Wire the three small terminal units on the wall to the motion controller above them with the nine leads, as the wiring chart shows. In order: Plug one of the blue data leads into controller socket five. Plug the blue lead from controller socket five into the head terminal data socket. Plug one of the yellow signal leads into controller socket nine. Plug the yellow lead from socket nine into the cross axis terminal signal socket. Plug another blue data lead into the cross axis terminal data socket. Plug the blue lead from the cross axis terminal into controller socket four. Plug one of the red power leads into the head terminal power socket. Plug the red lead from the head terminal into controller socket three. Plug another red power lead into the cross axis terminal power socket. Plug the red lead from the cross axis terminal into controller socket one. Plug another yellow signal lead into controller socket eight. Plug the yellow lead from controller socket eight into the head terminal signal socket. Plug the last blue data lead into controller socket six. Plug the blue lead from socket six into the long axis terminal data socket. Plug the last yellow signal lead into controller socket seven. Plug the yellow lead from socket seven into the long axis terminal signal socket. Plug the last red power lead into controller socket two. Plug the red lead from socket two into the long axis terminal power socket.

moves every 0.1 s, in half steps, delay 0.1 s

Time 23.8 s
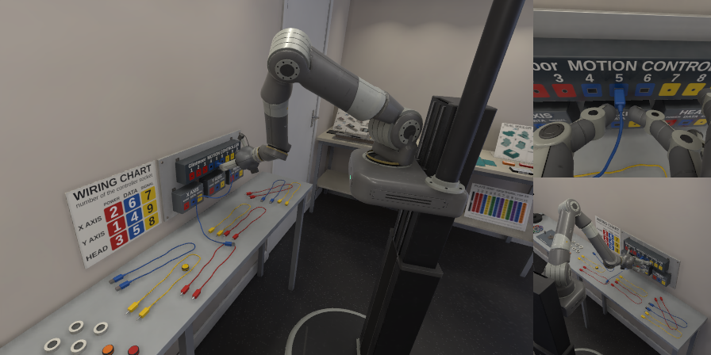C524 R463613533425547547553500585015t500480675i530604672m500518678r470603672e515501442

hold
Rt500504501m500496501r500505496
Rt500504500m500496500
Rt500504500m500496500
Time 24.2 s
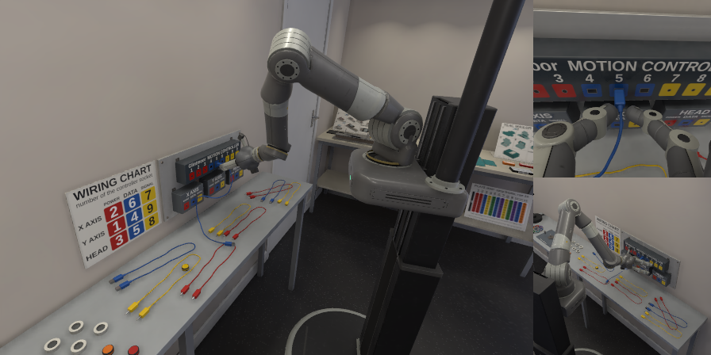C524 R463613533425547547553500585009t500482676i530624658m500515678r470624657e515501442

Rt500502500m500495500
Rt500499500m500495500
Rt500501500m500499500
Rt500513495i500498501m500482491r500497503
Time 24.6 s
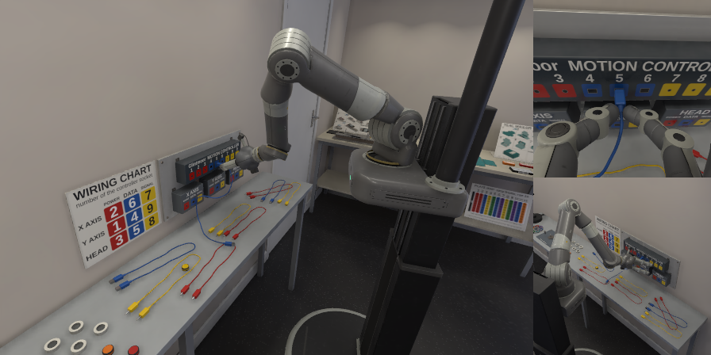C524 R463613533425547547553500585003t500484676i530624657m500510679r470625657e515501442

Rt500525488i500495504m500467480r500493506
Rt500532482i500492506m500456469r500493506
Ri500492506r500492506
Ri500492506m500457470r500492506
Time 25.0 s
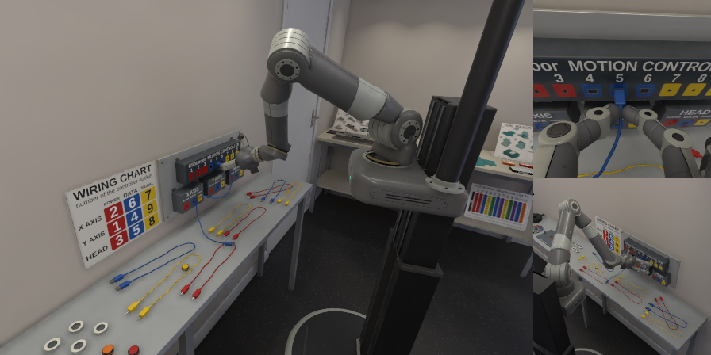C524 R463613532425547547553500585000t500486676i530621660m500509678r470621661e515501442

R499500502i500492505r500492506
R494498505i500492505r500492505
R490498505t500530483i500492505r500492505
R485500508i500492505r500492505
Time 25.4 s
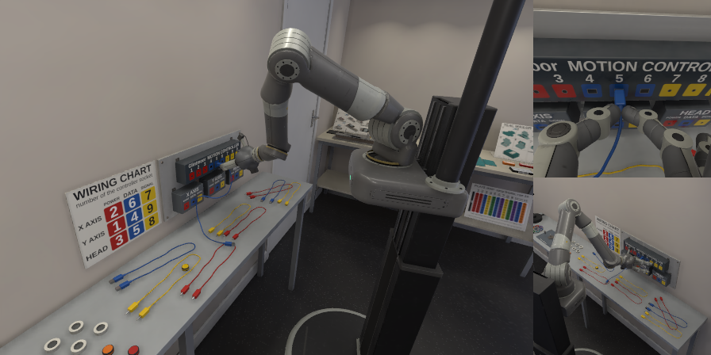C524 R462613533425547547553500585000t500486675i530610668m500509677r470611668e514501442

R480500511i500492505r500492505
R477500512i500492504r500493504
R474500517i500492504
R469500520i500494503
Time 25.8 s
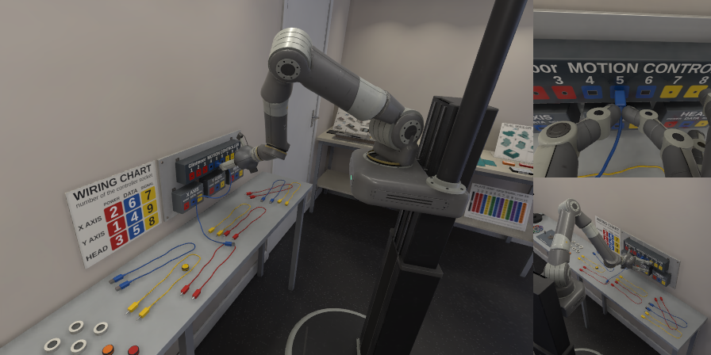C524 R462613533425547547553500585000t500486675i530601673m500509677r470601674e514501442

R464498520i500496502m500457471r500498501
R464498520
Rr500498501
hold
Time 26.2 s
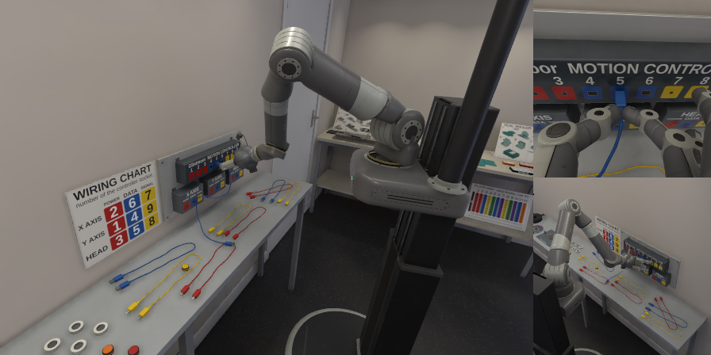C524 R461613533426548547553500585000t500487674i530595676m500510676r470598675e515501443

hold
R476500516e496510501
R486500510e497508497
R496500507e497504495
R501500503t500529485m500457473
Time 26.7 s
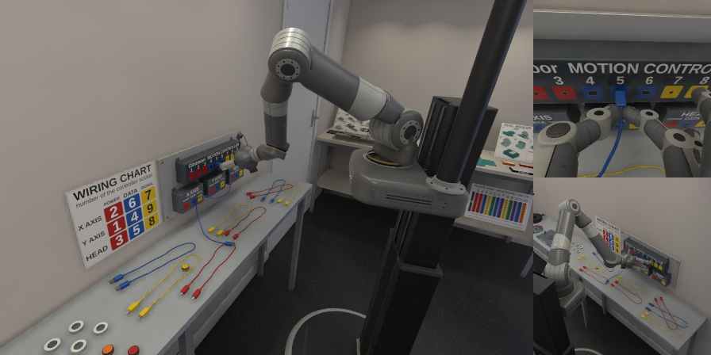C524 R462613533425547547553500585000t500487674i530595676m500510676r470597676e515501442

R501500503t500521490i500507496m500468482r500507496
Rt500505497i500520489m500490495r500519488
R499500504t500494501i500522487m500507501r500519488
Rt500492501i500521486m500510501r500516489
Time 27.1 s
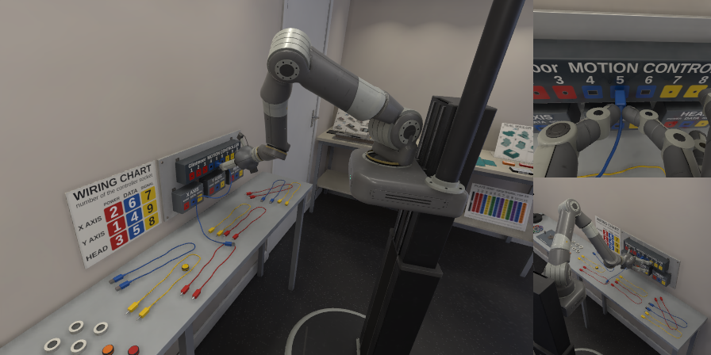C524 R462613533425547547553500585001t500485675i530607670m500510677r470608669e514501442

Rt500492501i500514489m500511501r500513490
Rt500493501m500507501
Rt500496501m500502501
R503498499t500500501m500499500
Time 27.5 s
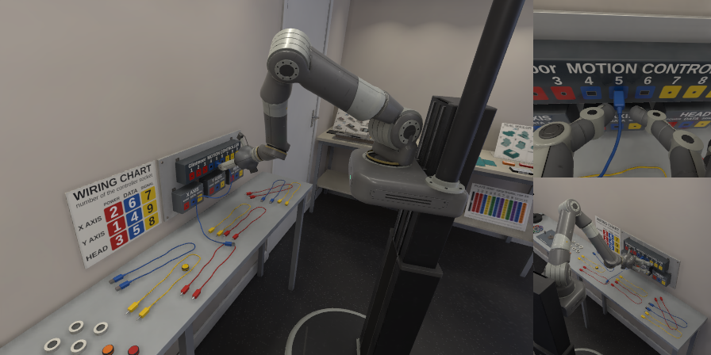C524 R462613533425547547553500585019t500478676i530624658m500520678r470624658e514501442

R513488493t500502500
R525478487499500497500t500501500m500500499
R548474475493500489500
R565474466488500479500m500502500e556418496
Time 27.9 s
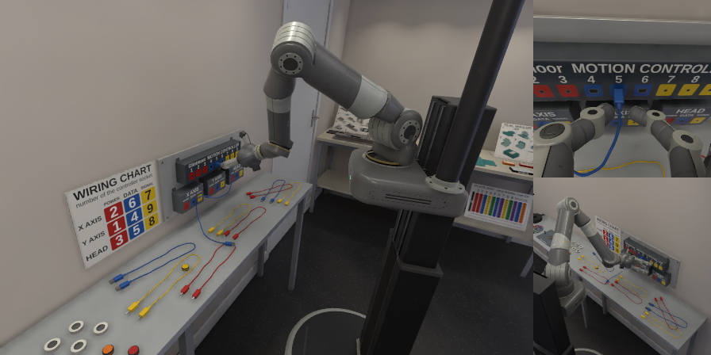C524 R466610531426549547553500585018t500478676i530625657m500519678r470625657e516498441

R577476461482500471500e575402502
R582482459480500464500t500499500e589396515
R570492457490490459500e585412516
R548502460502478454500e567440508
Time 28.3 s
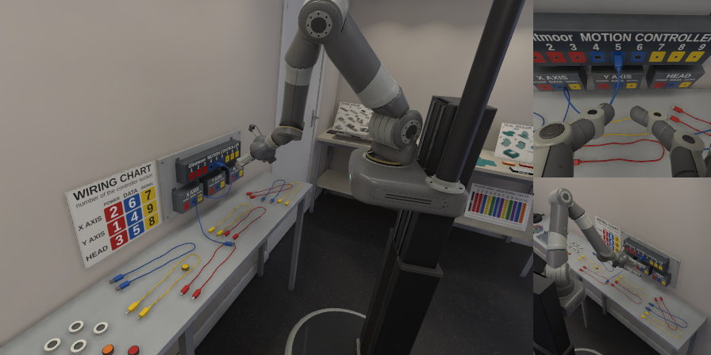C524 R483606521439569539552498585020t500478676i530625657m500521678r470625657e532477441

R521510467514468456500e534476484
R500516473525462462500e505510458
R489520474533462468500e488534431
R489522474534464473500e483550413
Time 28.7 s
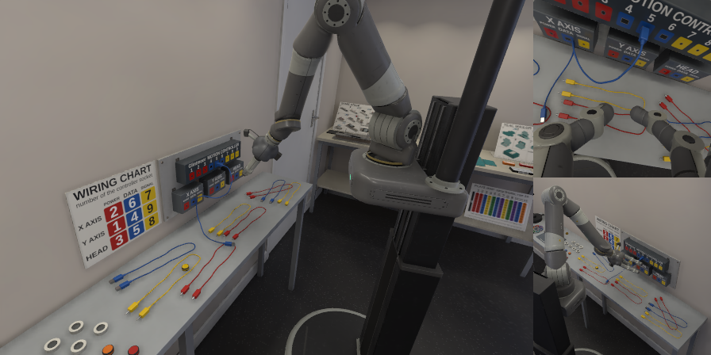C524 R487609514453581536525474593020t500477676i530625657m500521678r470625657e540472437

R489520474531464474500e488552419
R489520476527464475500
R491518481520466475500
R493516483515466473500
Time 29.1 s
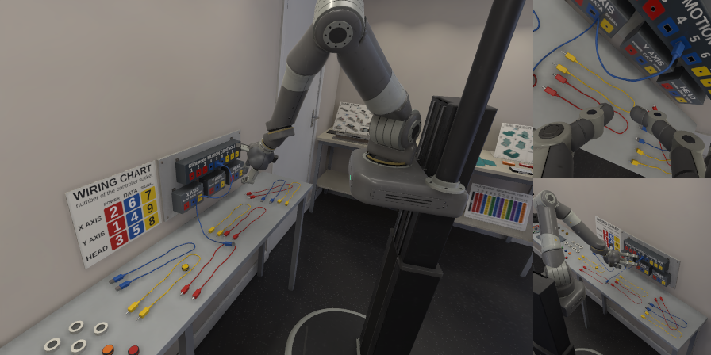C524 R485613509459581541492451587020t500477676i530625657m500521678r470625657e537482421

R491516482513468473500
R491516482515468473500
R491516481517468474500
R492516479518470476500
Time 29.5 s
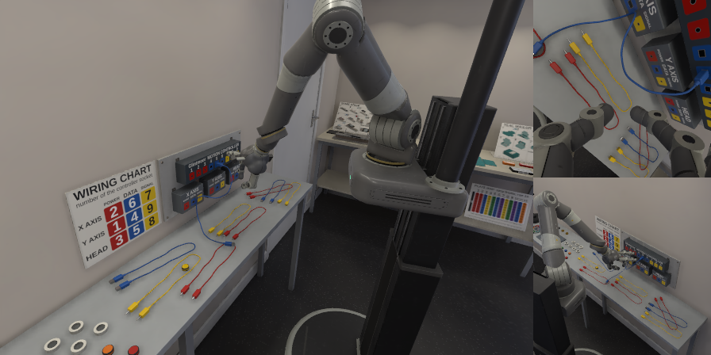C524 R483617505466584541459447575020t500477676i530625657m500521678r470625657e536482421

R492516479518468476500e497516482
R492518479515464478500e495512490
R493518481509468478500e492496519
R496516486505472478500e490476551
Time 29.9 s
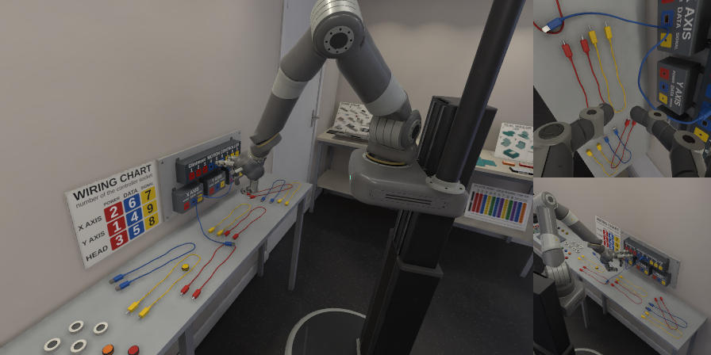C524 R481621500470585543433449554020t500477676i530625657m500521678r470625657e536485418

R495514488502472480500e492460586
R495512488502474482500e494456607
R492508487501474484500e494464605
R493510487502474482500e494476588
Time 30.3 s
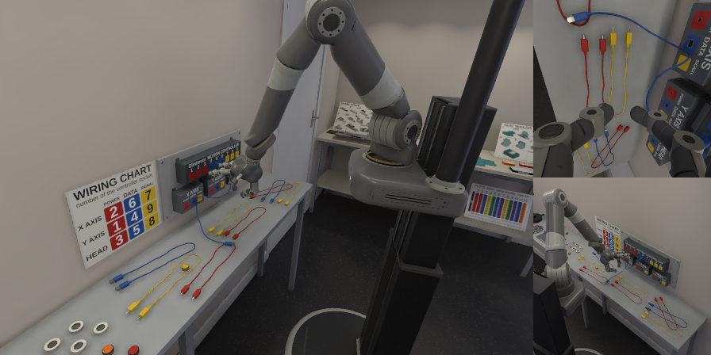C524 R480624497474588539416459536020t500477676i530625657m500521678r470625657e534478434

R494514486504472480500e492490573
R491516481507462477500e491498564
R492520479506454473500e487504557
R491522476503448471500e486506558
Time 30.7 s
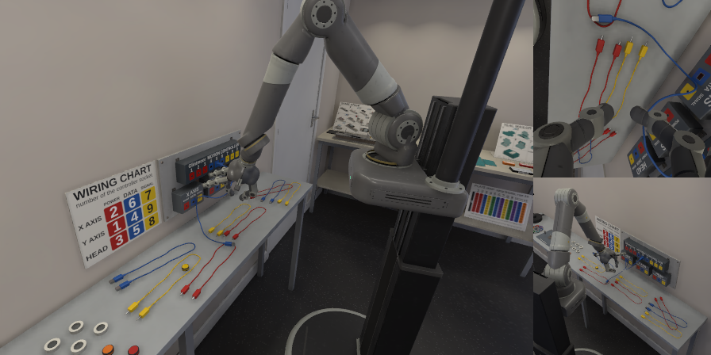C524 R478627493479590537404474511020t500477676i530625657m500521678r470625657e532475450

R491524476498444474500e487508567
R490522478493444475500e491510577
R490520478494446473500e490516579
R491522476496446474500e488522574
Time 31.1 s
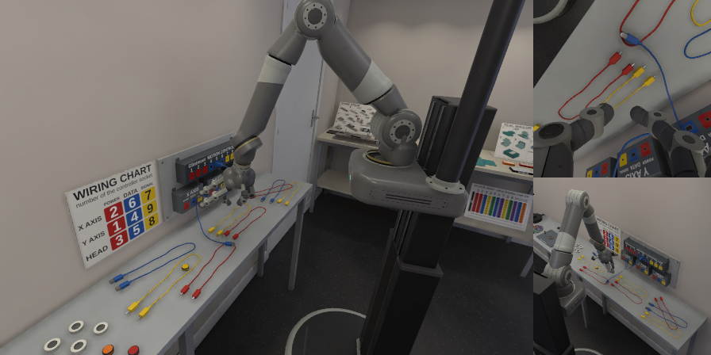C524 R476632488485595528405494470020t500477676i530625657m500521678r470625657e530477465

R491524476494444477500e486526565
R491524476491444482500e489524562
R491520481490448486500e493524556
R495510490492470493500e498514535
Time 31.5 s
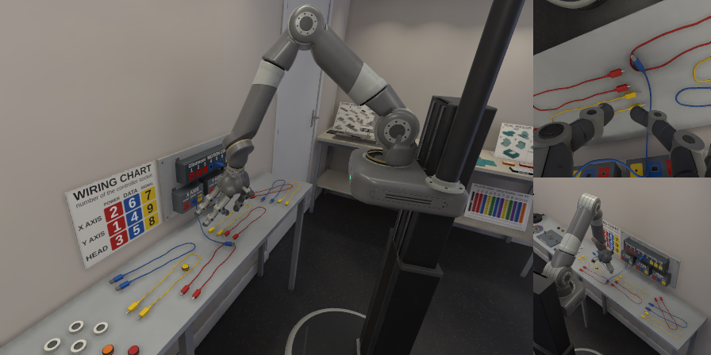C524 R474637482491598519426506433020t500477676i530625657m500521678r470625657e527482479

R499504497496490499500e502504513
R501500498
hold
hold
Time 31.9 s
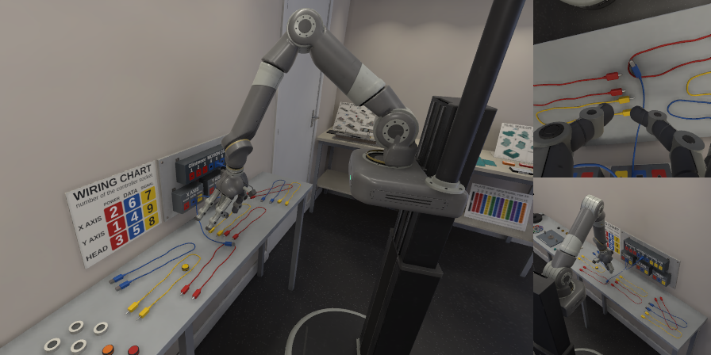C524 R474638481491598515433505426020t500477676i530625657m500521678r470625657e527484483

hold
hold
R502502501
hold
hold
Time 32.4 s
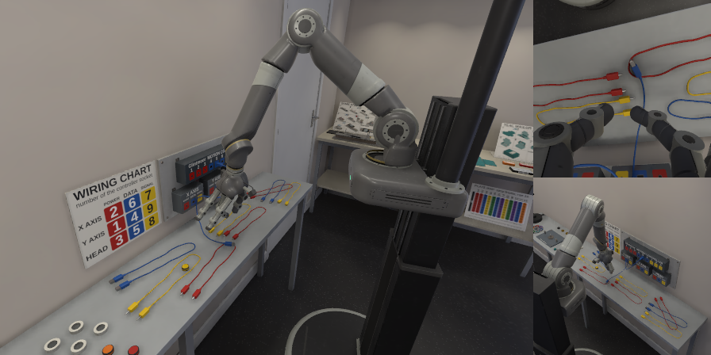C524 R474638481491598515433505426020t500477676i530625657m500521678r470625657e527484483

R498500499499496497500
R496508492494476494500
R493518483487454490500
R491526481485446487500
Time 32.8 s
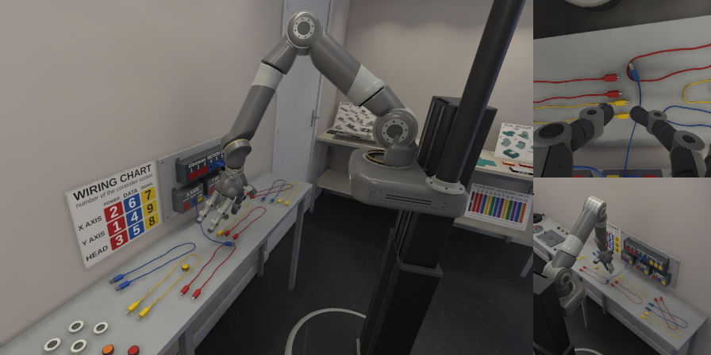C524 R473640480493599511443505418020t500477676i530625657m500521678r470625657e527486487

R489532482487448488500
R493548483490460491500
R495558488494474494500
R497550495497486497500
